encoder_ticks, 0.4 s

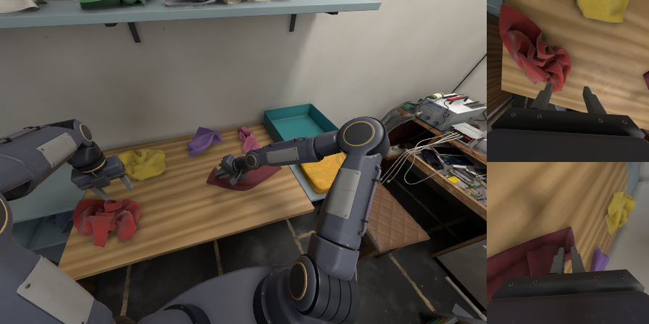R joints 25 45 37 106 -30 11 56, 545 -59 818, 42 59 -69, 39 57 72, 12. L joints -34 25 -46 90 -2 69 6, 467 276 940, 0 0 -100, 25 -97 0, 60. Torso joints 409. Base. Camera 49 -22 1422, 65 -19 -73, -28 -96 0
2337,2559,2471,3258,1702,2170,2685,12,1663,2327,1520,3072,2021,2835,2112,60,409,0,0,2048

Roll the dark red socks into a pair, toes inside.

2246,2512,2417,3209,1717,2295,2739,22,1663,2327,1520,3072,2021,2835,2112,60,409,0,0,2048
